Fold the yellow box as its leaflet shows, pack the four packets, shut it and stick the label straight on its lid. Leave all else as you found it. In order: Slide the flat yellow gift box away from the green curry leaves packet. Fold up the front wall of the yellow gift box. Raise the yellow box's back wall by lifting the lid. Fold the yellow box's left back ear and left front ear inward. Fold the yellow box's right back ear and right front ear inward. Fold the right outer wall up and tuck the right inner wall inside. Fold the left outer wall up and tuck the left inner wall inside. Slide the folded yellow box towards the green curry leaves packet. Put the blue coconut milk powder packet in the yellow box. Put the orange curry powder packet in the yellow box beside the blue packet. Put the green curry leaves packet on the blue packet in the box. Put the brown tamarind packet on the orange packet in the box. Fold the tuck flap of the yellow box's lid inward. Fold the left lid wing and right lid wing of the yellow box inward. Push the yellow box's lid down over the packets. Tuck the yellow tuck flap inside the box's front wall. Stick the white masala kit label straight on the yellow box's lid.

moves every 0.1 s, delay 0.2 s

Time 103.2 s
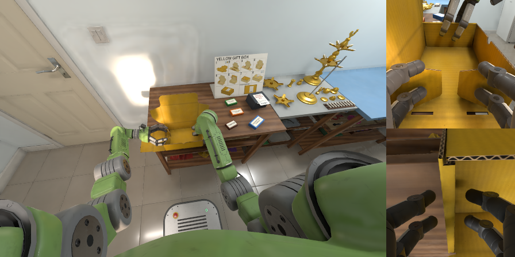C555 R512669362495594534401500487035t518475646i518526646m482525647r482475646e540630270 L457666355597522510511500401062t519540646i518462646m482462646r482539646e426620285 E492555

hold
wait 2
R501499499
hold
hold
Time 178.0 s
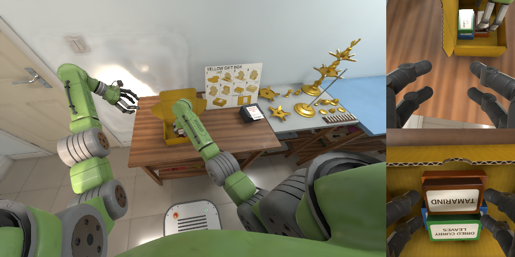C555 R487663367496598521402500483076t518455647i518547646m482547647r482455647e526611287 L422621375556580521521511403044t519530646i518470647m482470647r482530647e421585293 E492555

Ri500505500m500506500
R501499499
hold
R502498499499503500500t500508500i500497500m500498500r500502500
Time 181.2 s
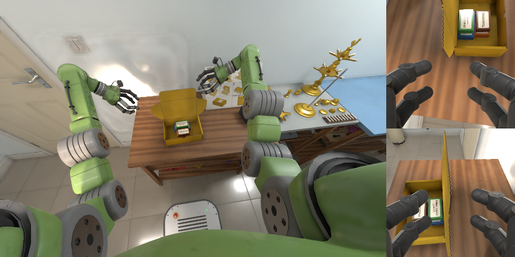C555 R512607396418557494490496599050t518467646i518533647m482533647r482467647e555572322 L422621374556580521521511403044t519530646i518470647m482470647r482530647e421585292 E492555

R500500499
hold
R493504498502502500500t500505500i500495500m500495500r500505500
R481512496504506501500
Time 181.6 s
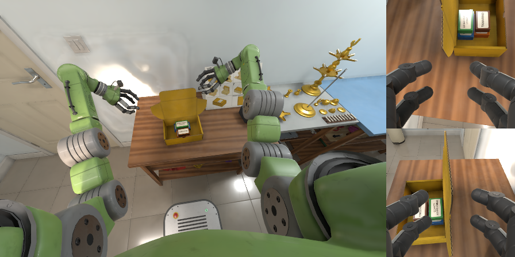C555 R512608396418557494490497599050t518467646i518533647m482533647r482467647e555572323 L422621374556580521521511403044t519530646i518470647m482470647r482530647e421585293 E492555

R473519494506509501500t500505500i500495500m500495500r500505500
R470520493507510501500t500505500i500495500m500495500r500505500
R476515494506507501500t500505500i500495500m500495500r500505500
R488507496t500505500i500495500m500495500r500505500
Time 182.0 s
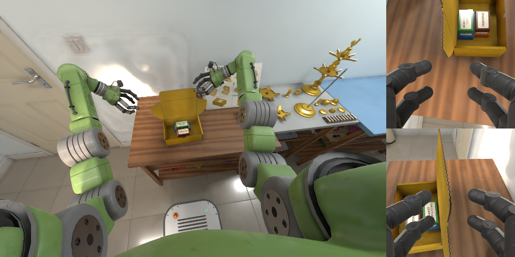C555 R502614395418557507501489599038t518473646i518527647m482527647r482473647e550586313 L422621374556580521521511403044t519530646i518470647m482470647r482530647e421585293 E492555

R498501499t500505500i500495500m500495500r500505500
Rt500505500i500495500m500495500r500505500
R502499499500501500500t500505500i500495500m500495500r500505500
R501499498t500505500i500495500m500495500r500505500
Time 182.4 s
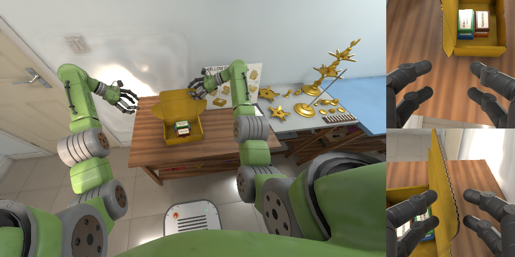C555 R498616395418556511504487599025t518480646i518521647m482521647r482479647e548589311 L422621375556580521521511403044t519530646i518470647m482470647r482530647e421585293 E492555

R500499498500500500500t500505500i500495500m500495500r500505500
Rt500504500i500495500m500495500r500505500
Rt500504500i500495500m500495500r500505500
Rt500504500i500495500m500495500r500505500
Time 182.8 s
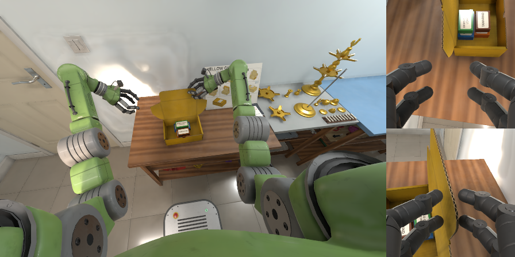C555 R499616395418556511505487599015t518485646i518516647m482516647r482484647e548589311 L422621375556580521521511403044t519530646i518470647m482470647r482530647e421585293 E492555

R502501494508499501500t500504500i500495500m500495500r500506500
R504503484522496503500t500505500i500494500m500494500r500506500
R505505476532494504500t500504500i500497500m500494500r500503500
R505505474536494505500t500505500i500498499m500495500r500501499
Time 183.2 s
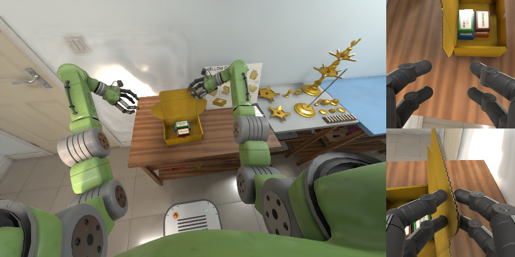C555 R499617392417553517502473596004t518491646i518511648m482509647r482490647e549595304 L422621374556580521521511403044t519530646i518470647m482470647r482530647e421585292 E492555

R504507477536493503500t500502499i500491496m500495498r500508497
R503510482536492501500t500508495i500479490m500486492r500519491
R502513488536492498500t500514491i500466482m500476484r500531483
R502515491536492497500t500517489i500461476m500471480r500537477
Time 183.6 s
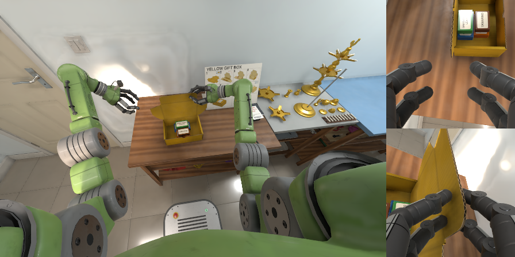C555 R500618385413538531497433574003t518496646i518515649m482505647r482488648e549610289 L422621375556580521521511403044t519530646i518470647m482470647r482530647e420585294 E492555

R502517493536494496500i500463478
R502518494537496496500r500535479
R501519496537498497500t500514491i500464479r500534479
R501520499537500498500
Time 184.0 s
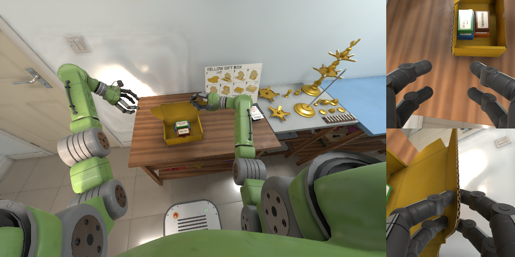C555 R501623382411523539488405530000t519499643i518511647m482504645r482491647e550621280 L422621375556580521521511403044t519530646i518470647m482470647r482530647e421585294 E492555

R500519501536501500500t500516491i500465480
R500519503536502501500
R500518505536502502500t499517490i500467481r500533479
R499518506537502503500
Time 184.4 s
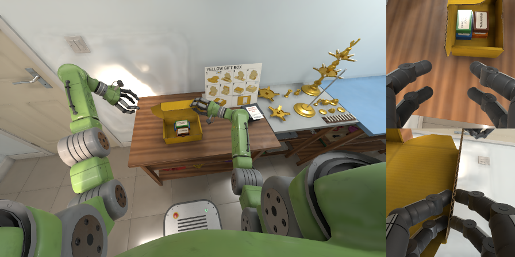C555 R501629381411501545487403477000t519497644i518510647m482504645r482491647e549629277 L422621375556580521521511403044t519530646i518470647m482470647r482530647e421585294 E492555

R500514505529502503500
R500509503
R500505500503501500500
Rt500518489
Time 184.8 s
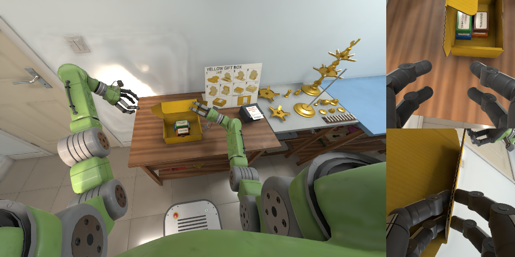C555 R500633384412477542490423437000t518497644i518510647m482504645r482492647e549632282 L422621375556580521521511403044t519530646i518470647m482470647r482530647e421585293 E492555

R501503499
hold
hold
R501499500488500501500t500510495i500483492m500485492r500518491 Lt500502500i500498500m500498500r500502500
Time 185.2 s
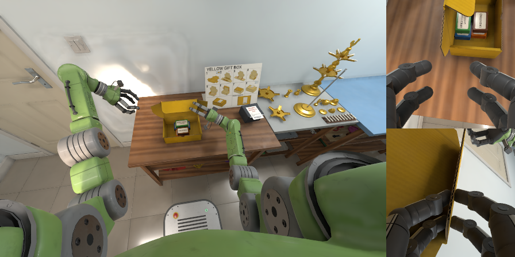C555 R500633384412477542490424436000t519497644i518510647m482504645r482492647e549632282 L422621375556580521521511403044t519530646i518470647m482470647r482530647e421585294 E492555

R501494499477500503500t500499500i500499500m500499500r500501500
R501492499472500503500i500501500m500501500r500499500
R500490499472500503500t500499500i500501500r500498500
R500489499472499503500t500498499i500501499m500500499r500498499
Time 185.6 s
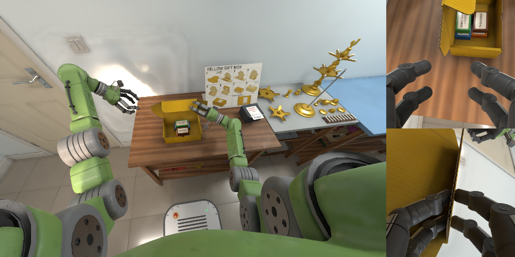C555 R501632383412484546492412453000t519495645i518511647m482506646r482491648e549632278 L422621375556580521521511403047t519531646i518468647m482468647r482532647e421585293 E492555

R500489500473499503500t500497500i500501499m500501499r500497500
R502489500474500502500t500490501i500508499m500509500r500491500
R505488498475500502500t500484502i500514499m500517500r500487500
R515487494478499501500t500481502i500520499m500522501r500484500
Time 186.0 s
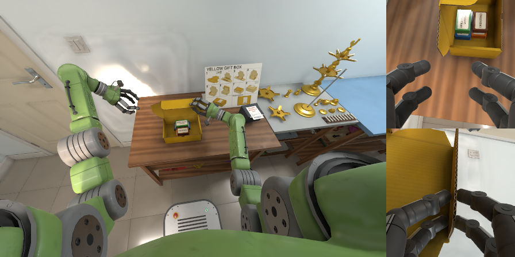C555 R501628384412499548496400492006t519492644i518514647m482509646r482488647e549628276 L422621375556580521521511403048t519531646i518468647m482468646r482532647e421585293 E492555

R525486491480499500500t500484501r500486500
R532486490482500499500i500506500
R533487492483501498500m500503500
R527491499481503496500
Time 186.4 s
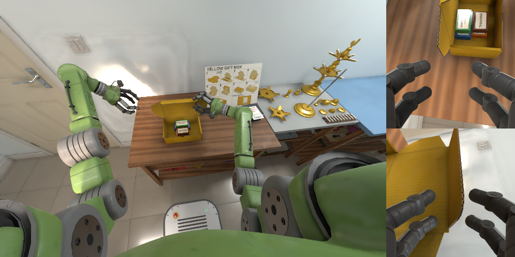C555 R508623381412514546497403523047t519471647i518533646m482530647r482471647e552623276 L422621375556580521521511403048t519531646i518468647m482468646r482532647e421585293 E492555

R521495506478505494500t500499500
R516497510476506493500
R515498513475507492500
R514499513475507491500
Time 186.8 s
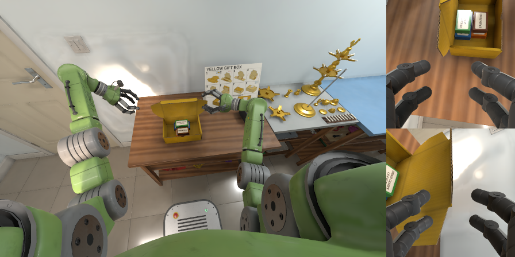C555 R519620382416533544493414551048t519468647i518532646m482532647r482468647e554616282 L422621375556580521521511403048t519531646i518468647m482468646r482532647e421585293 E492555

R514499513475508492500 L502500500
R514499513475508492500 L509504506
R514499513475507492500 L516507512499501500500
R514500514475507492500 L520509516
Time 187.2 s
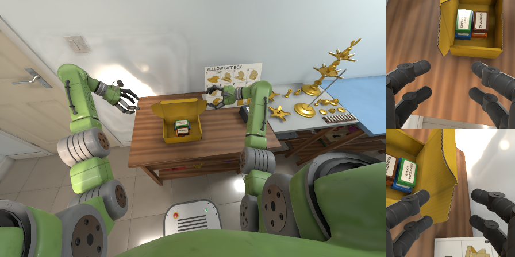C555 R525621387425557535492440580049t519468647i518532646m482532647r482468647e556605294 L422622375556580521521511403048t519532646i518468647m482468646r482532647e421585294 E492555

R514500515476507492500 L520510517499501500500
R512501513477507492500 L520511516499501500500
R507502511479507492500e499469535 L518509515499501500500e504499509
R489510506486505494500e498485520 L511505508e503500510
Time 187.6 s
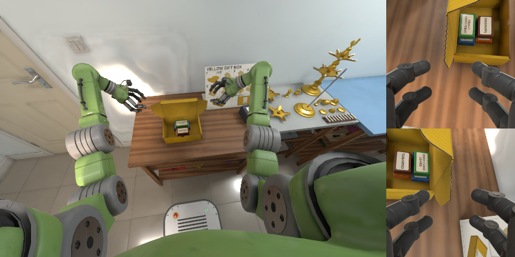C555 R531622393435574518496474596049t519468647i518532646m482532647r482468647e558588309 L430626382556581519520509402048t519532646i518468647m482468646r482532647e424585300 E492555

R474517502494502497500
R478513499498501499500
R491504498
hold
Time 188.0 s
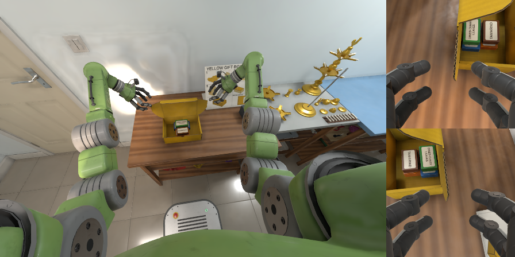C555 R526627395441580506500492600049t519468647i518532646m482532647r482468647e554585314 L434627385556581518519508402048t519532646i518468647m482468646r482532647e425584301 E492555

hold
R494510497504497501500t500503500i500498500m500497500r500504499 L509510497504498500500t500498500i500503500m500503500r500497500
R486521495508495501500t500505500i500496500m500495500r500506499 L516520495507497500500t500496500i500505500m500505500r500495500
R481525496t500505500i500496501m500495500 L519526497t500496500i500505500r500495500
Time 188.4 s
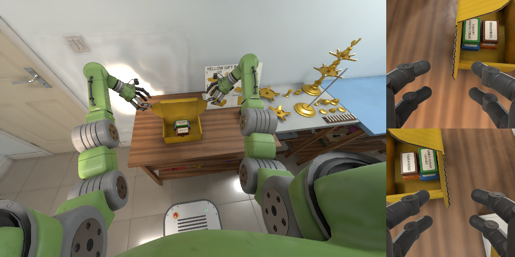C555 R524629395441580508499490599048t519469647i518532646m482531647r482469647e553587314 L435629385556580520520510403047t519531646i518468647m482468647r482531647e426587300 E492555

R482522499t500505500i500496500m500495500r500505500 L518523503t500496500i500505500m500505500r500494500
R488515500t500505500i500496500m500495500r500504500 L511515504t500496500i500505500m500505500r500494500
Rt500505500i500495500m500495500r500504500 Lt500496500i500505500m500505500r500494500
Rt500505500m500495500r500504500 Lt500496500i500505500m500505500r500494500
